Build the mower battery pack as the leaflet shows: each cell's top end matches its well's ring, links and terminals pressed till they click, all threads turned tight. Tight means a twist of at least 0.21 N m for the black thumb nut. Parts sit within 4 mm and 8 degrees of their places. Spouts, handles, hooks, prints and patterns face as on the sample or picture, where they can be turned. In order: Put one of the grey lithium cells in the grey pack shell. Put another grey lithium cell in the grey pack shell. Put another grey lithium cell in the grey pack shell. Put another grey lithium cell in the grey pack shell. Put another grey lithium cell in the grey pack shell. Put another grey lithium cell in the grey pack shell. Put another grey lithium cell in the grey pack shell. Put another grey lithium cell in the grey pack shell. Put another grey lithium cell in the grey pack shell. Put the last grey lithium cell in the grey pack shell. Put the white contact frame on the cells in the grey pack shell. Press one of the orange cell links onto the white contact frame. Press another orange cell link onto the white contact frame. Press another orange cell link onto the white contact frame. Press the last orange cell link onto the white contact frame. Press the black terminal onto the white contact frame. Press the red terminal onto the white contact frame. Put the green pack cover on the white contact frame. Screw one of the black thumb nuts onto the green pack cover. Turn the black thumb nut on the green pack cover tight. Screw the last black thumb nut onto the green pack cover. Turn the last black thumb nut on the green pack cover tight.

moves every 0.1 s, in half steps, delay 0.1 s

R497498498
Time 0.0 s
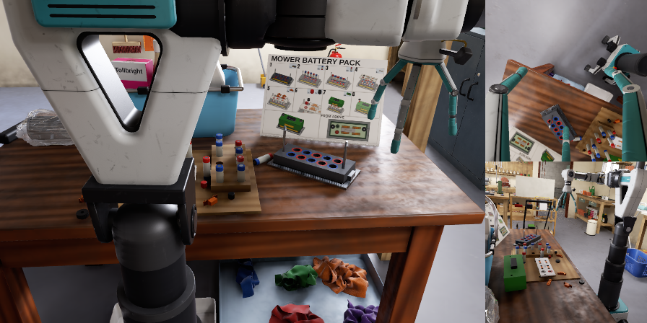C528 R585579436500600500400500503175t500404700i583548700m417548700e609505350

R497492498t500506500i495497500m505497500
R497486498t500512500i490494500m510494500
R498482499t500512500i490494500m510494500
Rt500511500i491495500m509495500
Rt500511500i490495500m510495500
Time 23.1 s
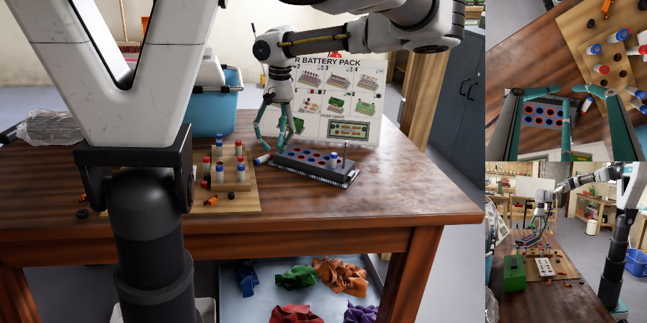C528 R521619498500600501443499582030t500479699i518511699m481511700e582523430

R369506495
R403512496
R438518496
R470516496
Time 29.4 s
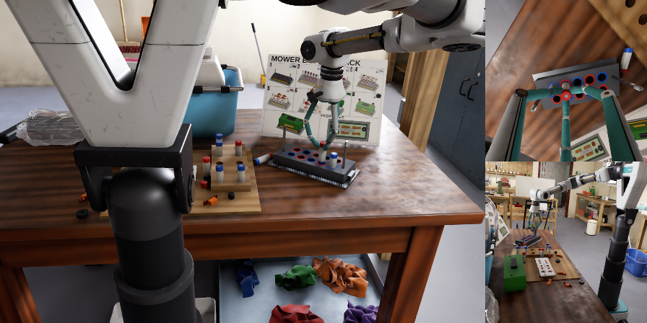C528 R559621505501600503476497597015t500487698i512507699m488507699e590520420

R497510498
R499510497
R499510497
R499510497
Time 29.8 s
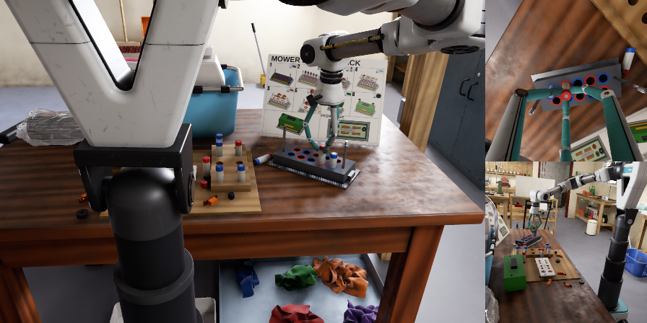C528 R559623505500600503476497597015t500487698i512507699m488507699e590521421

R497510498
R497510498
R497510498
R498510499
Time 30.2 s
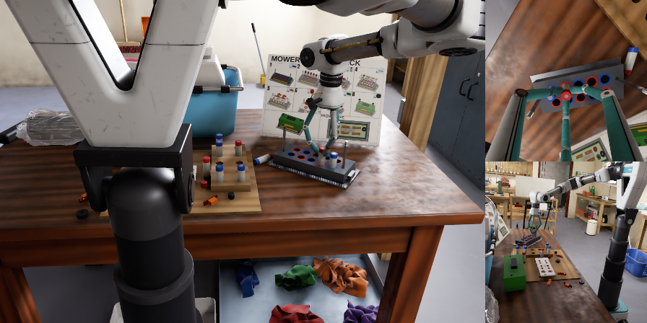C528 R559625505500600503476497597015t500487698i512507699m488507699e589522421

R498508499
hold
hold
hold
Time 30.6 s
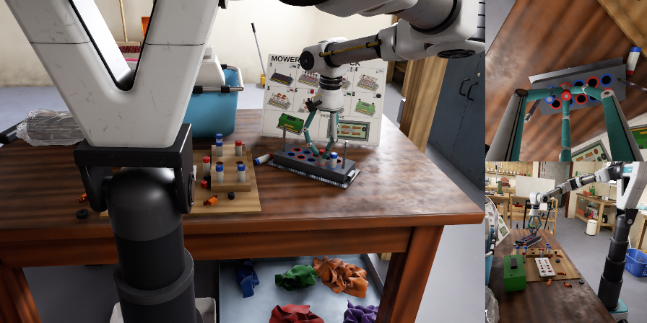C528 R559627505500600503476497597015t500487698i512507699m487507699e589523421

R498498496t500513496i481490492m520489491
Rt500504499i493497498m507496498
Rt500499500i501500500m499500500
Rt500499500i501501500m499500500
Rt500498500i502501500m499501500
R498498499t500498500m499501500
Rt500496500i503501500m497502500
Rt500498500i503501500
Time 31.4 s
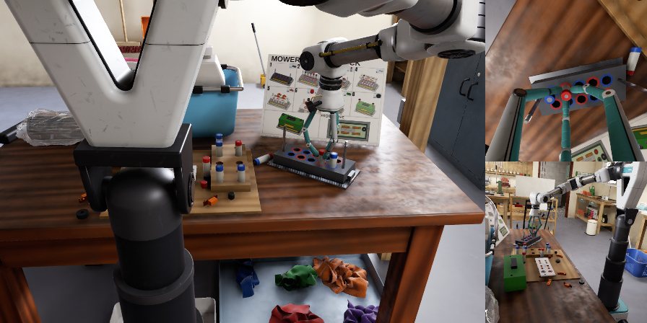C528 R559627505500600503476497597021t500484698i514509699m485508700e589523421

Rt500498500i503502500m497502500
Rt500498501i502501500
R498494499i502501500
R498478499t500498501
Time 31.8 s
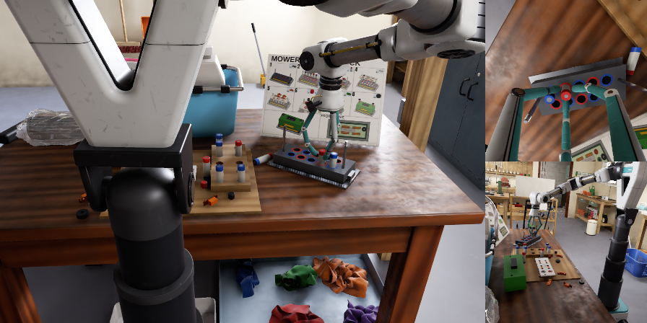C528 R559627505500600503476497597029t500480699i518510699m481511700e589523421

R493462496
R470448487
R438446475499498502500
R397460462497498501500e497490510
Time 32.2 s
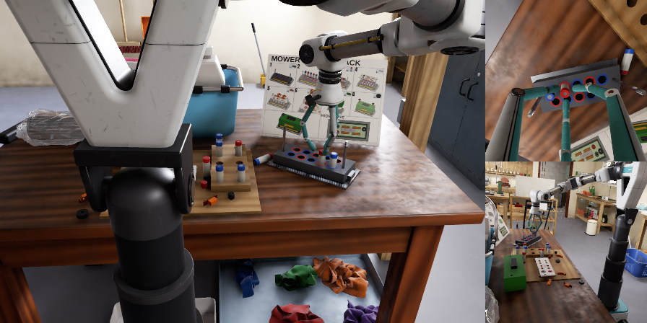C528 R557622504500600503476497597030t500479700i519511699m481511700e590522420

R365478453497498501500
R346492446497496501500
R338500444497496501500
R336502443
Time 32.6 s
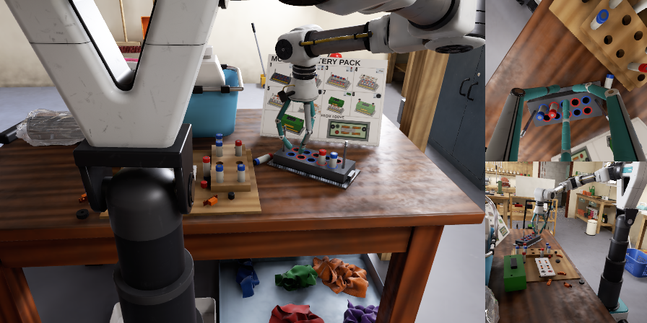C528 R539618498500600502475498597030t500479700i519511699m481511700e588521423

R336502443497498501500e449530544
R346502446497498501500
R360504450497496501500
R395512461
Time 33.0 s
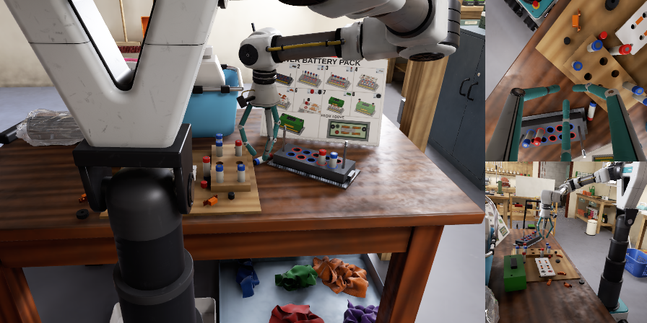C528 R511619489500600501473499596030t500479700i519511699m481511700e580527429

R430520473
R464518486
hold
hold
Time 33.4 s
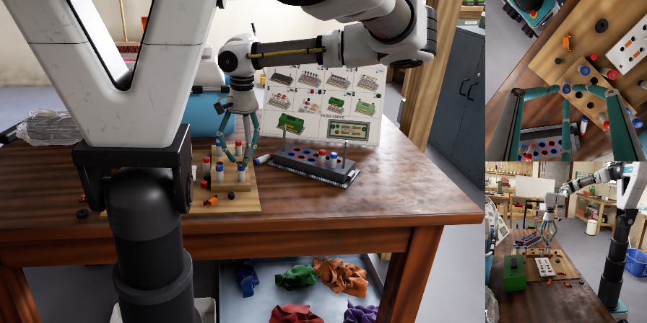C528 R500622485500600500472500596030t500479700i519511699m481511700e574531433

hold
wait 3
R499508497
R499520497
R499530497
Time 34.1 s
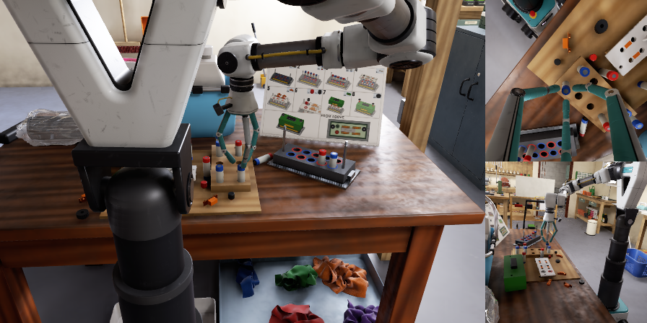C528 R499623485499600500472500596030t500479700i519511699m481511700e574531433

R499530497
R498520499
R498510499
hold
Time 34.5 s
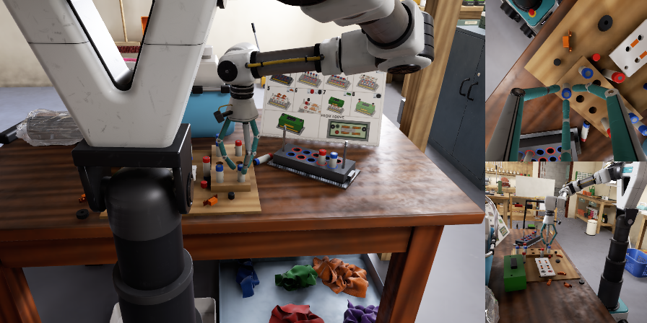C528 R499627484500600500472500596030t500479700i519511699m481511700e573534433

hold
hold
Rt500503500i498499500m503498500
Rt500505500i496498500m505497500
Rt500505500
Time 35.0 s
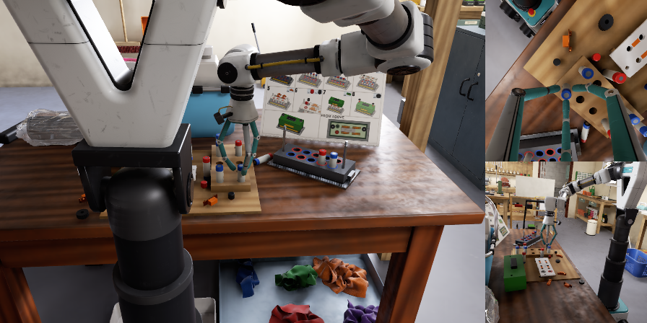C528 R499628484499600500472500596027t500480700i518510699m483510700e573534433

Rt500505500i496498500m505497500
Rt500505500i496498500m505497500
Rt500506500i496498500m505497500
Rt500505498i495497498m506497497
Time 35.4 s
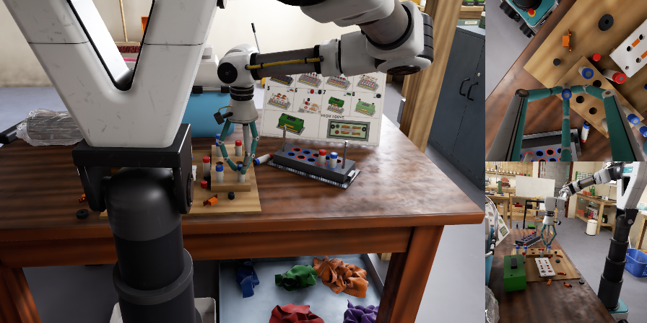C528 R499628484499600500472500596018t500485700i514509700m487507700e573534433

Rt500512495i485491494m516491493
Rt500519492i476485489m525485488
Rt500520492i474484488m526485488
hold
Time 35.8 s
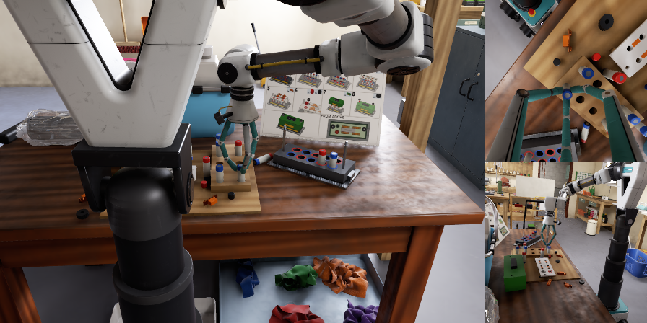C528 R500628484499600500472500596015t500488699i513508699m489507699e573534433

Rt500518493
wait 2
R499480497
R501462498
R513446505500502500500t500515495i478487490m522487490
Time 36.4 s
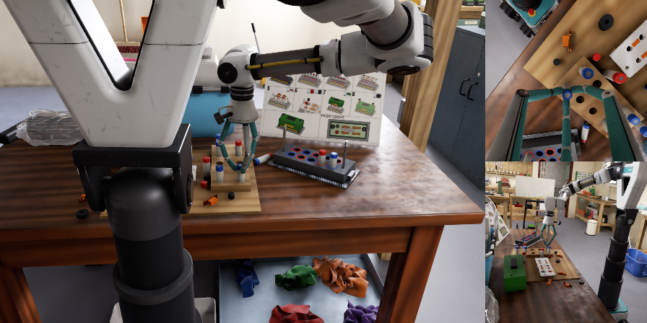C528 R499628484499600500472500596014t500488699i513508699m489507699e573534433

R531442514
R570454534498504499500t500517494i475485489m524486489e538458487
R606468549498504499500t500518493i474485488m526486488e545456478
R635478563500506500500e548458473
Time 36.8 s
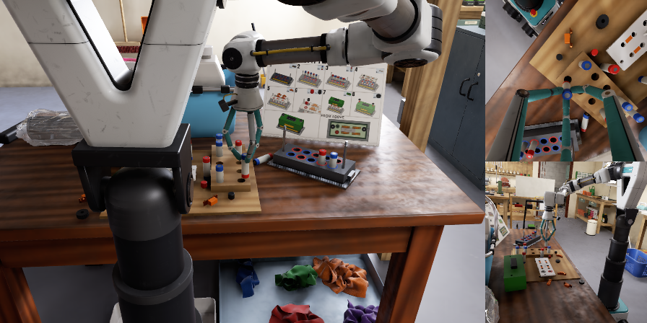C528 R504620486499600500473500596015t500488699i513508699m489507699e576529432

R648484568500506500500e546464469
R651486570e537472473
R651486570501506498500e528474480
R643488565e520478486
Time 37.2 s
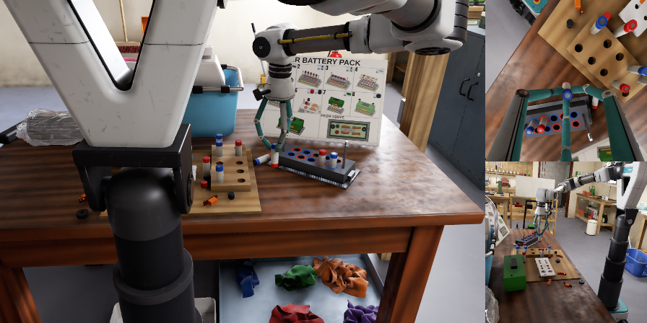C528 R527617497499600500476500597014t500488699i513509699m489507699e583523428

R629492560503506499500e513482494
R596502545
R563510528
R531512514
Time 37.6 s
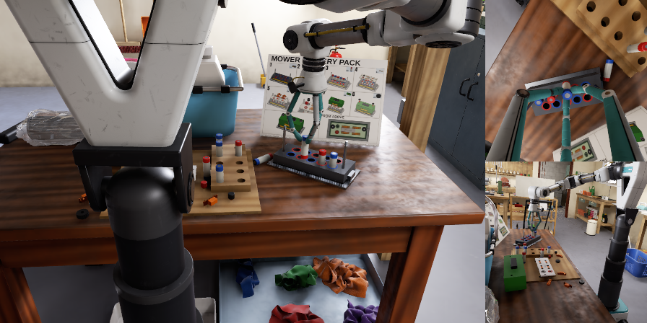C528 R548616507499600500478500598014t500488699i513509699m489507699e586520426

hold
hold
hold
hold
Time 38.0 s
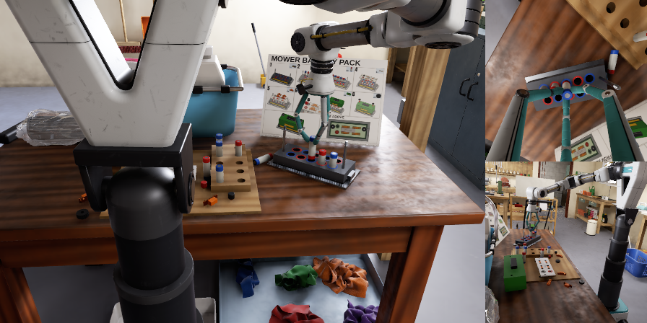C528 R553618509499600500479499598014t500488699i513509699m489507699e586520426

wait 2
R498500496
R499504495504500500500
R497506494507500500500
R499508495
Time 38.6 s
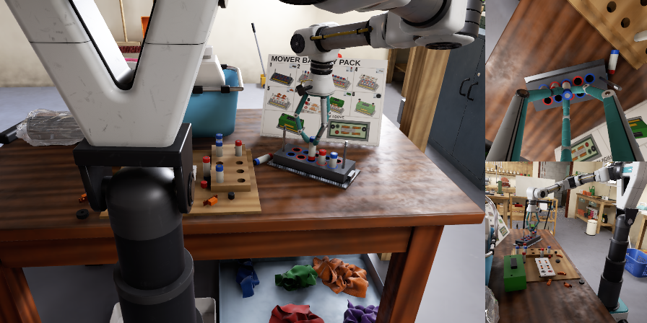C528 R553619509499600501479498598014t500488699i513509699m489507699e586521426

R498508496i474484487m527487487
R499510497
R497512498
R497512498
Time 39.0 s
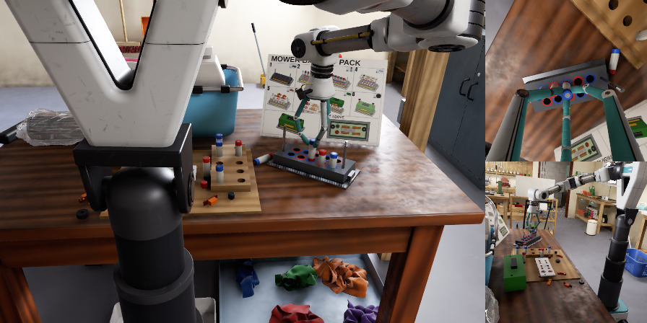C528 R553621509500600504479496598014t500488699i513508699m489507699e587522425

R497510498
R498510499
R499510497
R499510497
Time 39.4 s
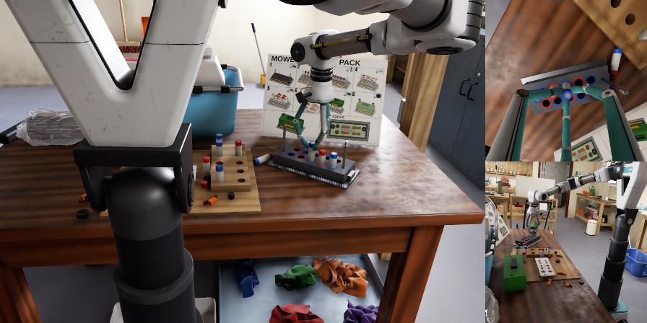C528 R553623509499600504479496598014t500488699i513508699m489507699e586523425

R498510496t500517494i474485488
R497510498
R497510498
R498510499
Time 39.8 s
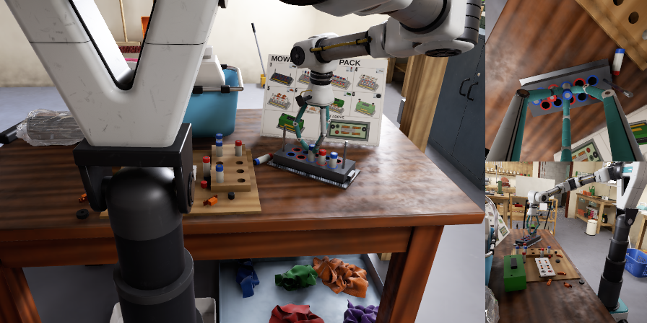C528 R553625509499600504479496598014t500488699i513508699m489507699e586524425

R499508497
hold
R497500498
R497498498
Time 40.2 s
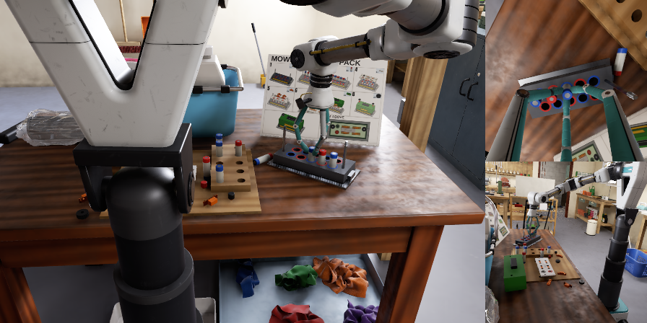C528 R553627509499600504479496598014t500488699i513508699m489507699e585524425

hold
Ri473486488
Rt500512495i479489491m520490491
Rt500504499i493496498m507496498
Rt500499500i501500500m499500500
Rt500499500m499501500
Rt500499500i501501500m499501500
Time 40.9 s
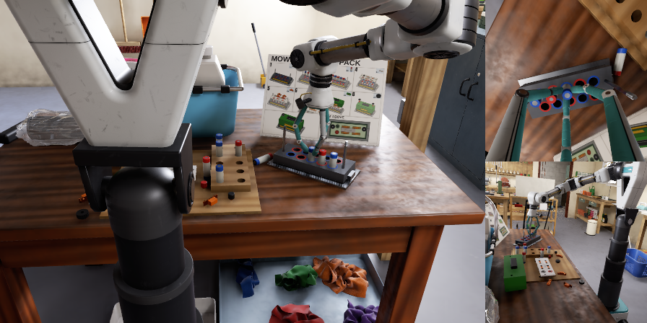C528 R553627509499600504479496598018t500486699i515509699m487508700e585524425

Rt500498500i502501500m499501500
Rt500494500i505503500m495503500
Rt500494500
Ri502501500
Rt500498501i500499500
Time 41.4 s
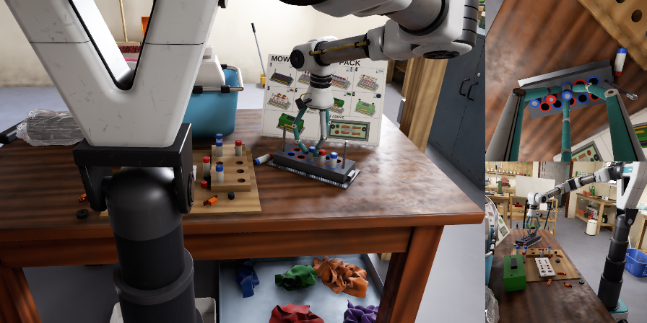C528 R553627509499600504479496598029t500480699i519512699m483511700e585525425

R498494499i499499500m499500500
R498480499
R498462499
R498436496
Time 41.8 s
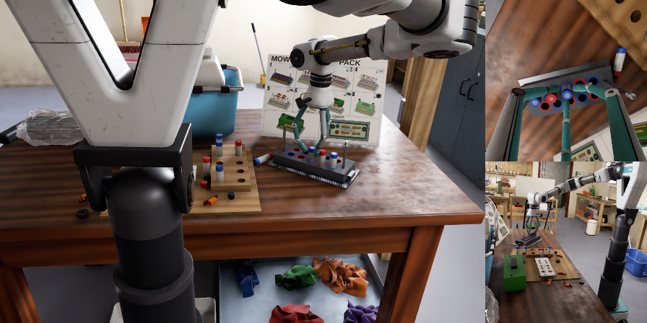C528 R553626509499600504479496598031t500478700i519511699m481511700e585524425

R494416499
R468404507
R435408515497502501500e486468531
R394442523
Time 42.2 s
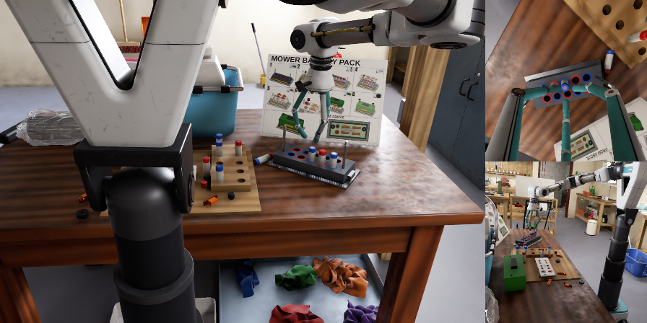C528 R551613510499600504479496598031t500478700i519511699m481511700e587520424

R365480532496502500500
R347510535497502498500
R342522539497504498500
R340528538e386530579
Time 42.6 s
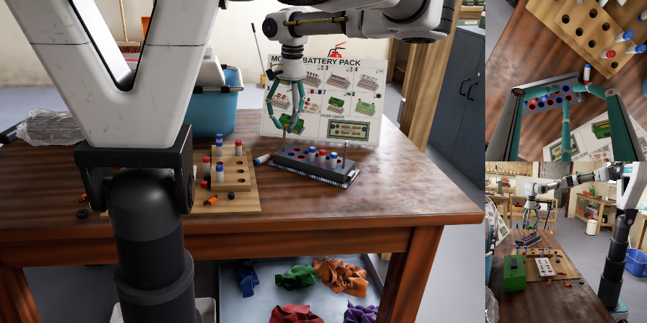C528 R530610515500600502480498598031t500478700i519511699m481511700e579520434

R341530537498504499500e381526572
R354534535498502499500
R373540530
R413546518
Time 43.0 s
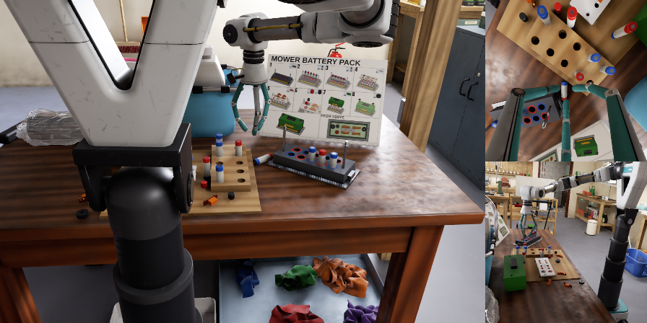C528 R505615521500600500482500598031t500478700i519511699m481511700e560524446

R451544508
R481532500
hold
hold
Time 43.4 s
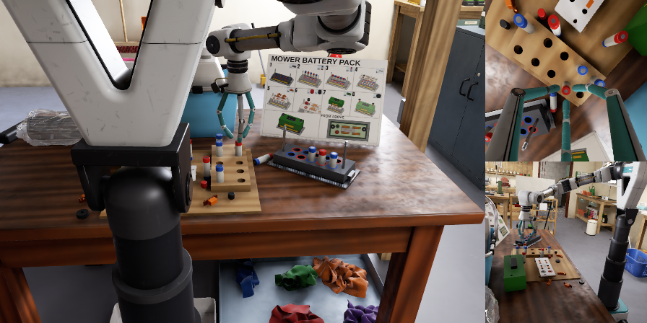C528 R497622523500600500482501598031t500478700i519511699m481511700e549529450

hold
hold
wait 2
R499508497500502500500
R501518498
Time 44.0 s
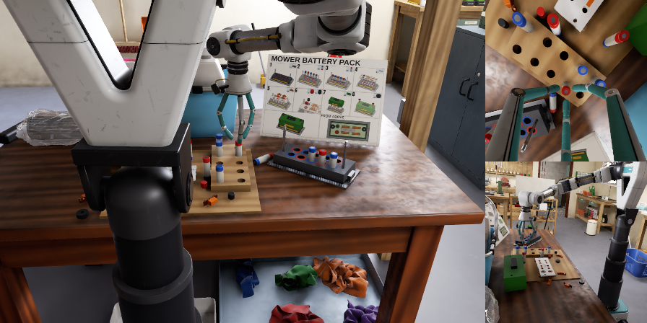C528 R497623523500600500482500598031t500478700i519511699m481511700e549529450

R499528497
R499528497
R498520496
hold
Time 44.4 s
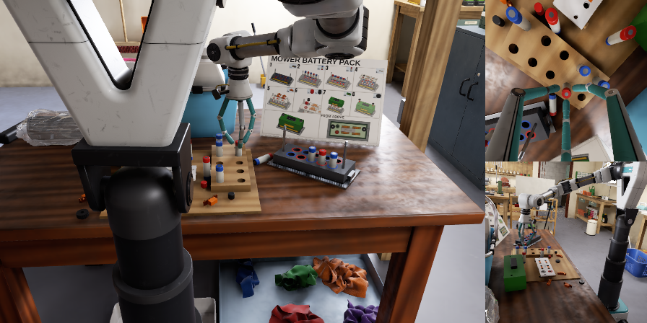C528 R497627523500600500483500598031t500478700i519511699m481511700e548531450

hold
hold
R498498499
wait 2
Rt500506500i496498500m504497500
hold
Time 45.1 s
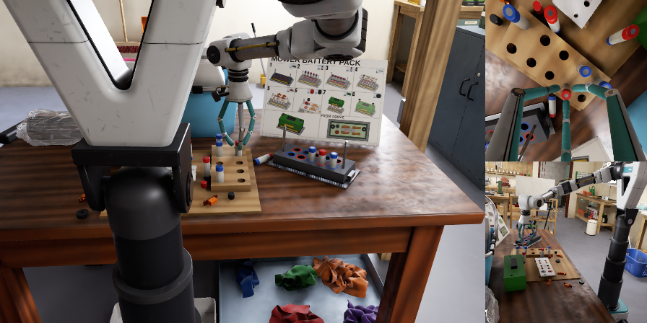C528 R497628523500600500483500598030t500479700i519511699m481511700e547532449

Rt500506500i496498500m504497500
Rt500506500i496497500m505497500
Rt500506500i496497500
Rt500502500i500499500m501499500
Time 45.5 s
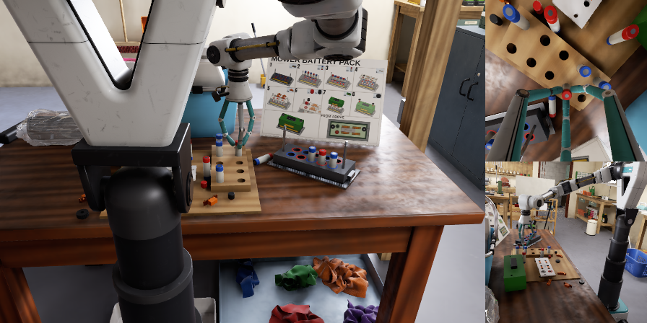C528 R497628523500600500483500598019t500486700i514509699m486508700e547532449

Rt500508496i490494496m511494495
Rt500516493i480489491m520488491
Rt500521491i473485488m527484487
Rm526484488
hold
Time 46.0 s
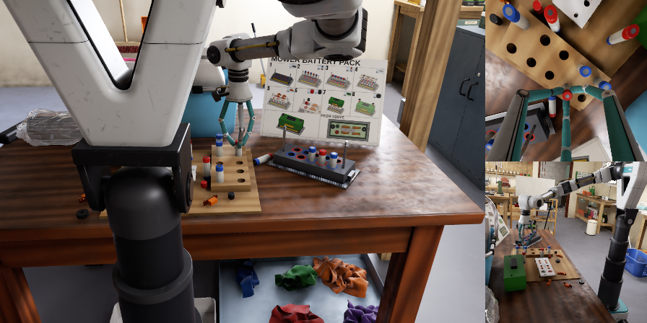C528 R497628523500600500483500598015t500489699i513508699m487508699e547532449

hold
R499480497
R501462498
R514442496e531468499
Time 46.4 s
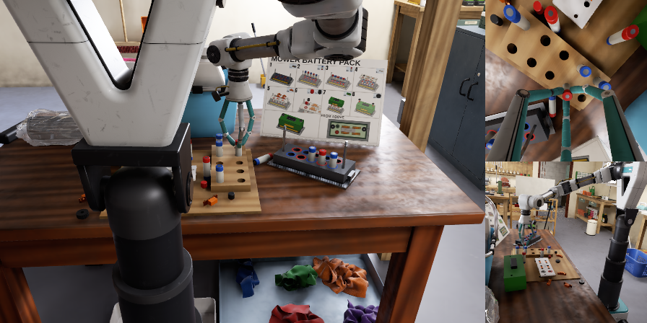C528 R497627523500600500483500598014t500489699i513508699m487508699e547532449

R533434492
R573434483
R612440475
R641444469
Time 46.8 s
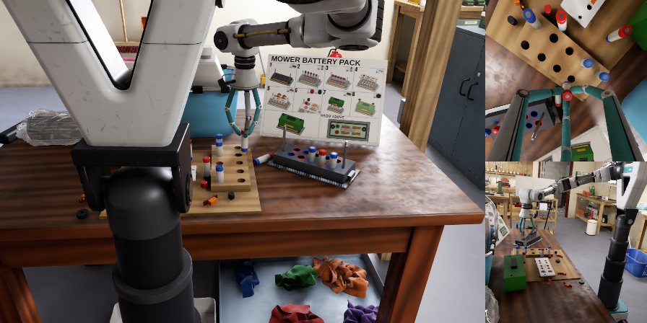C528 R504617522500600500483500598014t500489699i513508699m487508699e554527449

R654448468t500518493i474487488m526484487
R659450466e604462438
R654458468e592464438
R630496472e567478449
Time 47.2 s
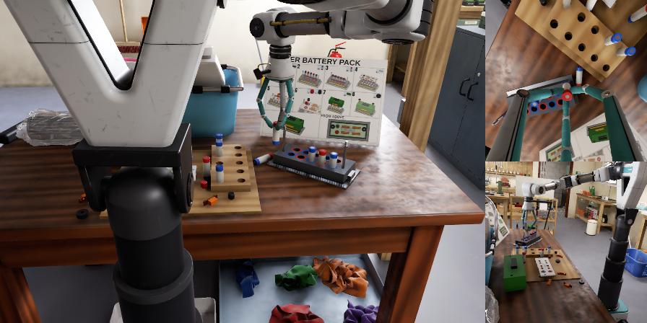C528 R526610518500600500483500598014t500489699i512508699m487508699e572522439

R597534478e538504462
R558558485
R527558493498502499500
R508538495
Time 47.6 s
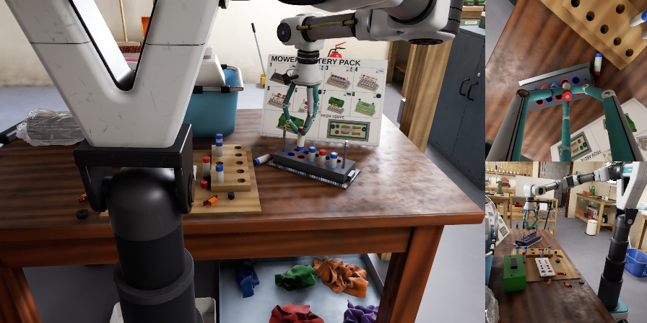C528 R545614514500600500483500598014t500489699i512508699m487508699e581520432

hold
hold
hold
hold
hold
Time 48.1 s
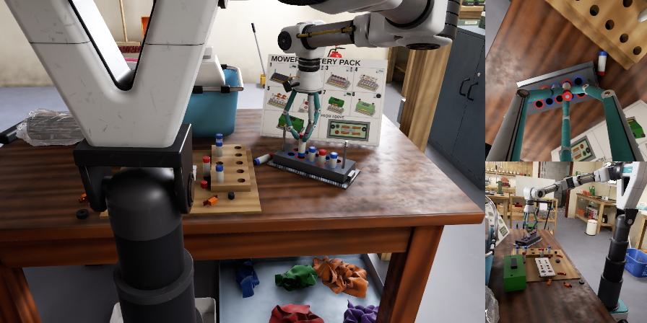C528 R545618514500600499483501599014t500489699i512508699m487508699e580522432

hold
R498500496503500499500
R498504496508500498500
R496508495511500497500
R496510495
R497510498
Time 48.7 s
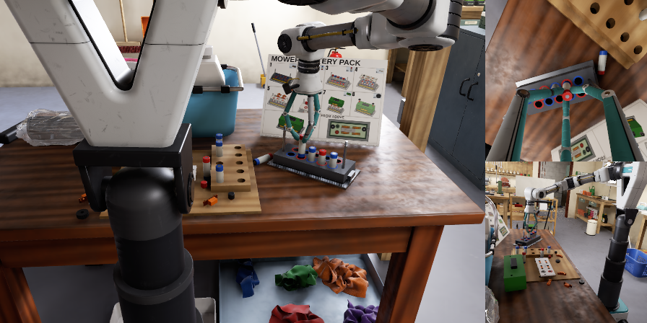C528 R545619514501600502483498599014t500489699i512508699m487508699e581523431

R497510498
R497510498
R498510496
R498510496
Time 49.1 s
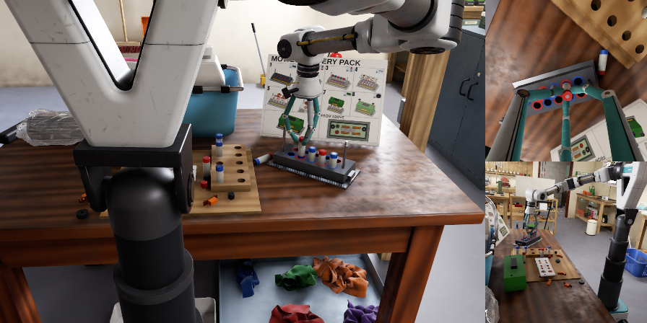C528 R545621514501600504483496599014t500489699i512508699m487508699e581524430

R498510496t500517494m527485487
R498512499
R498512499
R498510499
